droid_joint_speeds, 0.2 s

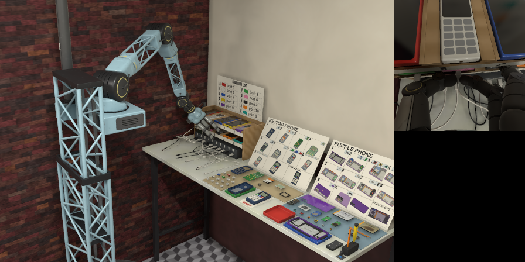R joints -30 64 -4 94 64 -20 56, 835 289 106, 61 -8 -79, -9 -100 4, 4, tips 0 -17 158, 30 95 176, 0 10 161, -30 94 176. Torso joints 765. Camera -783 -1841 1063, 55 76 -34, 81 -58 1

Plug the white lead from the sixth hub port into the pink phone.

[0.00, 0.00, 0.00, 0.00, 0.00, 0.00, 0.00, 0.96, 0.000, -0.025, 0.010, 0.000, 0.000, 0.000, 0.000, 0.040, 0.016, 0.000, 0.000, 0.000, 0.000]
